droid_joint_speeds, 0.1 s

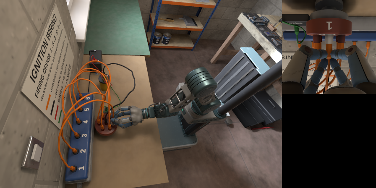R joints -65 55 30 138 23 -62 -21, 636 157 967, 97 -2 -25, 19 70 68, 14, tips 0 -18 155, 18 0 155, 0 15 158, -15 0 158. Torso joints 581. Base. Camera 638 479 1715, -20 -53 -83, -98 15 14

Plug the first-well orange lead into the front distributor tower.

[0.02, -0.03, -0.09, 0.05, -0.02, 0.04, -0.02, 0.89, 0.000, -0.043, 0.012, 0.053, 0.000, 0.022, 0.000, 0.100, 0.020, -0.090, 0.000, 0.020, 0.001, 0.000, 0.000, 0.00]
